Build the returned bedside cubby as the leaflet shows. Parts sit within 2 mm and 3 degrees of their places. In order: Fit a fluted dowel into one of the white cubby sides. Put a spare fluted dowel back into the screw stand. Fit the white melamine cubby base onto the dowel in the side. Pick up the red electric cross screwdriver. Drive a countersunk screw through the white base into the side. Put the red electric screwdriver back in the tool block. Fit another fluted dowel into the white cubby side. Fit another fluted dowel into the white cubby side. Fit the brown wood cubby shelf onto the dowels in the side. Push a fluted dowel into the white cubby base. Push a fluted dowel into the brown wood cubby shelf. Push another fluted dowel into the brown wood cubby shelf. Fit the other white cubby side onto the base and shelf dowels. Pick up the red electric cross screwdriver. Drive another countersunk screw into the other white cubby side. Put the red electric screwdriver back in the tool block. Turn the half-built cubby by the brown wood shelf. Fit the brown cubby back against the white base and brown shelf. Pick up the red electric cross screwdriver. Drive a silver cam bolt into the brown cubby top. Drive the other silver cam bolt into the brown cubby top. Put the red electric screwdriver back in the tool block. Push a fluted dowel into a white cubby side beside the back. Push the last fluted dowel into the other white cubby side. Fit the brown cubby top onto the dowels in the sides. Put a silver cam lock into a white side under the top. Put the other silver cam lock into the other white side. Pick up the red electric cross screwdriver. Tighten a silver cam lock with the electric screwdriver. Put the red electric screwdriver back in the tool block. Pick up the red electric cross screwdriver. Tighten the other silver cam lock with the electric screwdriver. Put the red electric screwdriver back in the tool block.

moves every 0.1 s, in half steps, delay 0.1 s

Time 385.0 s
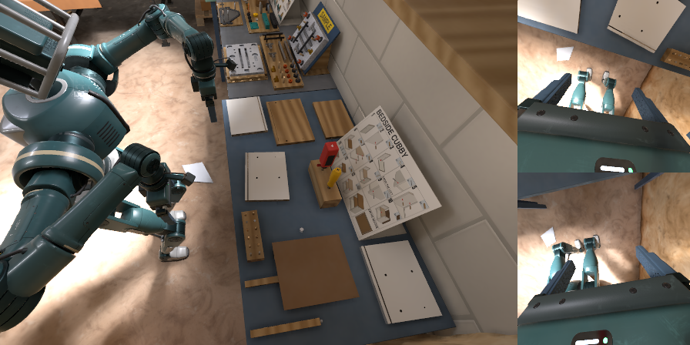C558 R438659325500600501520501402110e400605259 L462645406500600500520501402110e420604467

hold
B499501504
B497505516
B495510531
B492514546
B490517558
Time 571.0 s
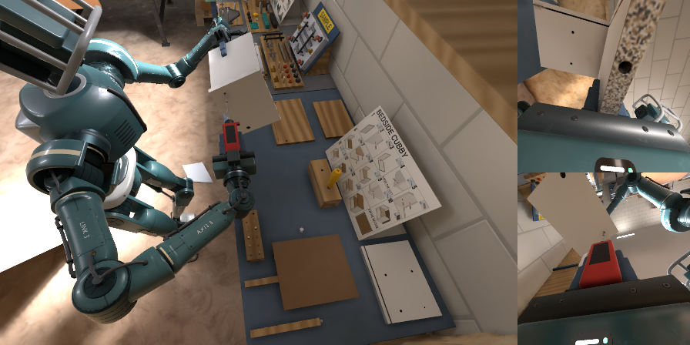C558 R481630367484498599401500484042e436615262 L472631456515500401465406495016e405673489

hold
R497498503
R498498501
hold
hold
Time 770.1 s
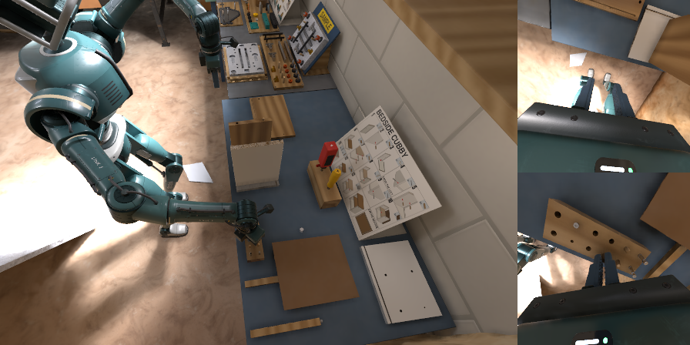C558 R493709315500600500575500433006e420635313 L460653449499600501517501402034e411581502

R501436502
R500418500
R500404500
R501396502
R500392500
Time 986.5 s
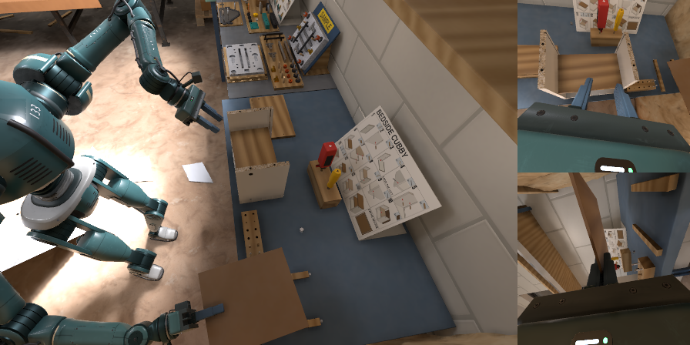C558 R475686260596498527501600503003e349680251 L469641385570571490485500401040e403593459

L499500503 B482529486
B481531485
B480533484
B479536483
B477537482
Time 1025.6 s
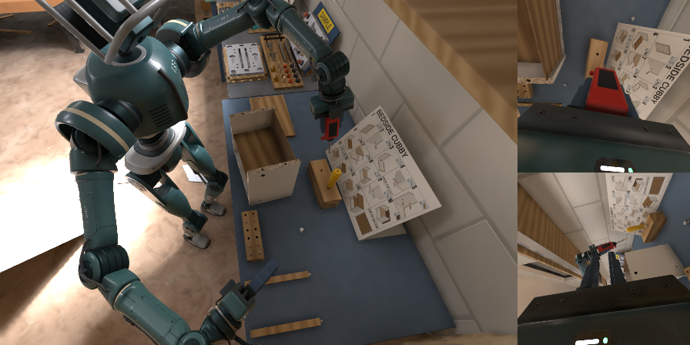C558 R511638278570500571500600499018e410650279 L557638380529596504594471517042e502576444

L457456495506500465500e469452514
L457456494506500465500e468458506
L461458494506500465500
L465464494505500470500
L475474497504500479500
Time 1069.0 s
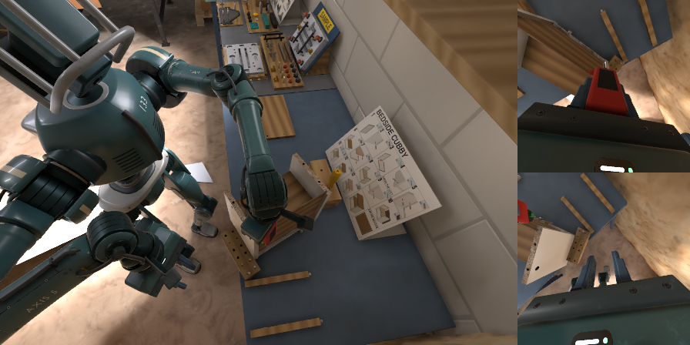C558 R462643273532594488464500407030e385597233 L506644298503600502441503419042e485593369

L505424496
L504422499
L506420498499500498500
L505424496
L502446499
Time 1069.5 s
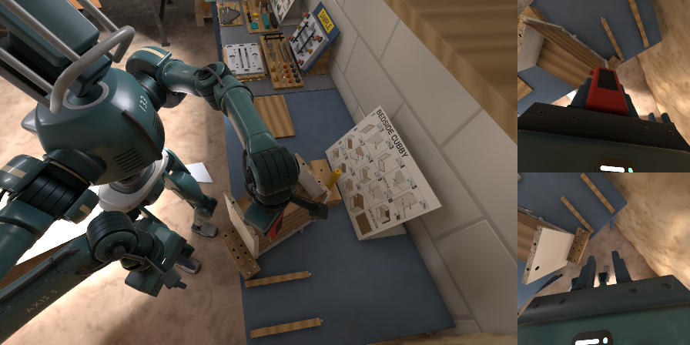C558 R462643273532594488464500407030e385597233 L508622297503600502441503419042e474588360

hold
Le506504504
hold
hold
hold
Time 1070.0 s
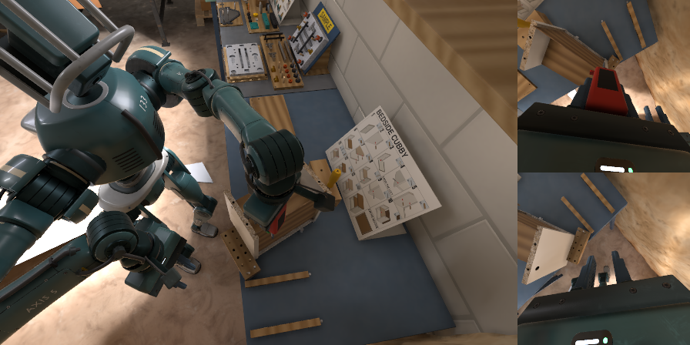C558 R462643273532594488464500407030e385597233 L508620297503600502442503419042e472589359

R504504499499498498520
R512512497500496496500
R526528496501488493500
R543546494502482488500
R557564492502476482500
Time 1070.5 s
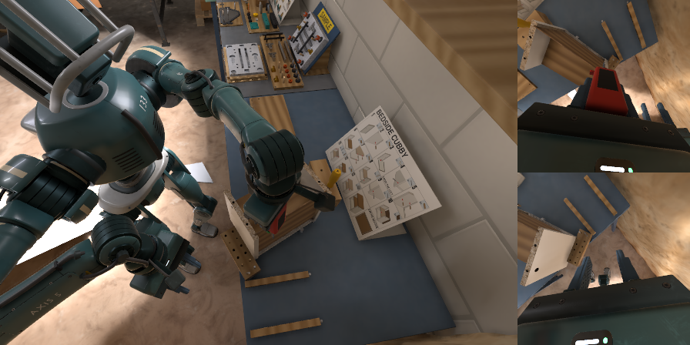C558 R468649272538592491472503404050e386600232 L508619297503600502442503419042e472589358

R564574494500470478500
R556584499501464476500
R540590510502462473500
R519592520502462471500e483540496
R498590533502462471500e480540497
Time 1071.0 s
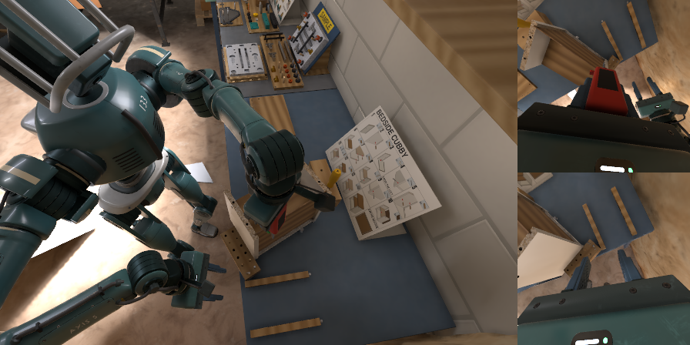C558 R480672273558581508504507400050e386611230 L508620297503600502442503419042e471589358

R474582547503464475500e473540498
R456572558503468480500
R444564565503472481500
R437562568503474481500 L498498501
R440562567502474482500
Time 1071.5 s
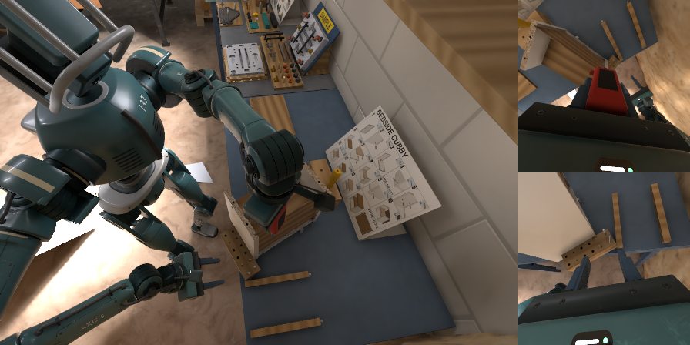C558 R469691288567568528533506406050e378621230 L508620297503600502442503419042e472589358

R452562562502474482500
R466560550502474482500
R478552537502476484500
R487536522500484489500
R493520509500492494500
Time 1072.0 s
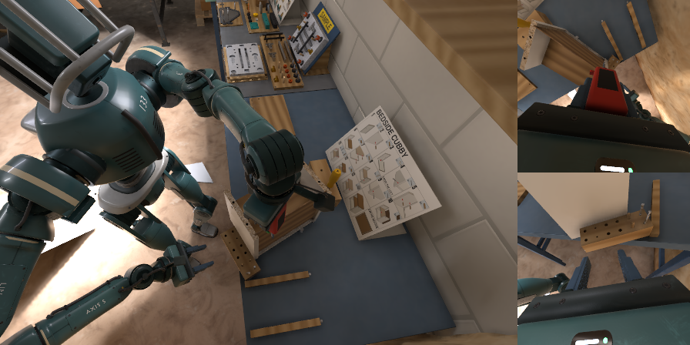C558 R461705300569558543552501415050e377633232 L508619297503600502442503419042e472589358

R499508503
R500502500500498500500
hold
R500500500
hold
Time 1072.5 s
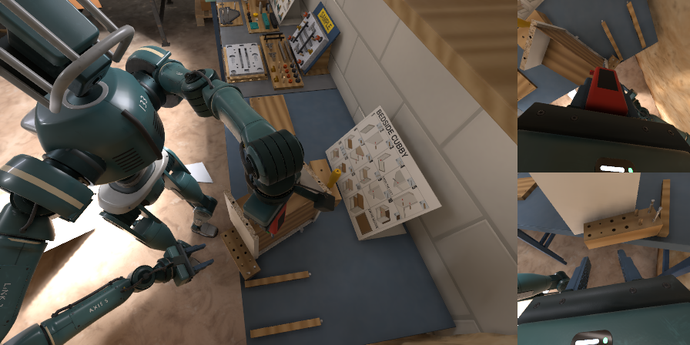C558 R461706300569557544554500416050e376634232 L508619297503600502442503419042e472589358

hold
hold
R501498502
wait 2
R500500500
hold
R502502499
R503504501
R509508505
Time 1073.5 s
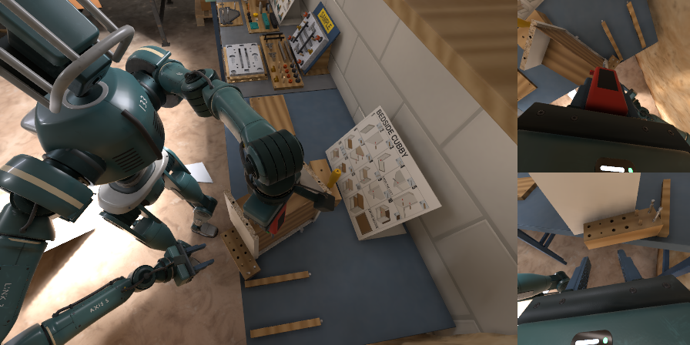C558 R461707300569557544554500416050e377634232 L508619297503600502442503419042e472589358

R516514509
R523522510
R529528512
R531530513
R532528515e540526508
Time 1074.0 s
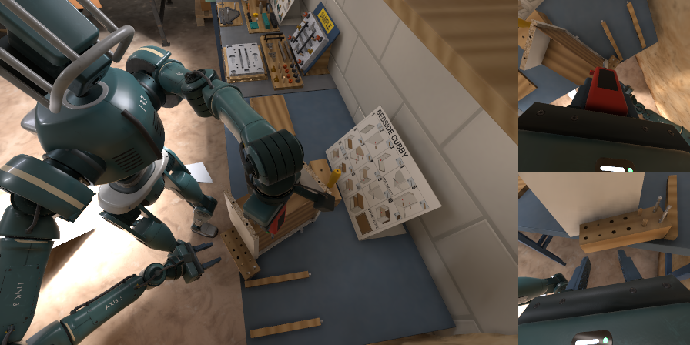C558 R469713304569557544554500416050e385641234 L508619297503600502442503419042e472589358

R527522515e535520507
R522514513e528514506
R517508510e523508504
R516504509
R514500507
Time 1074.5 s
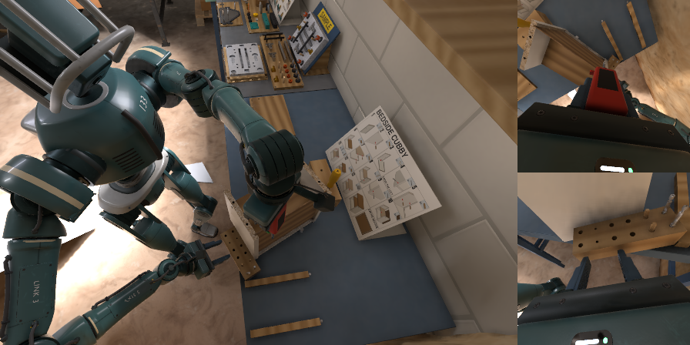C558 R474716307569557544553500415050e393645235 L508619297503600502442503419042e472589358

R514498507
R515498511499500498500
R518498512
R518498512
R517498510
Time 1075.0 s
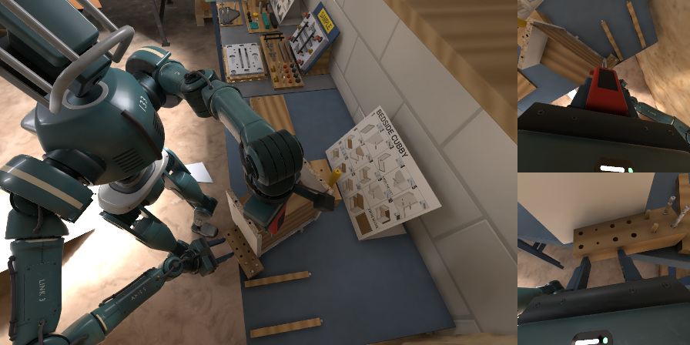C558 R477716309570557543553500415050e396646236 L508619297503600502442503419042e472589358

R515498511
R513498510
R512498508
R509498505
R506498504
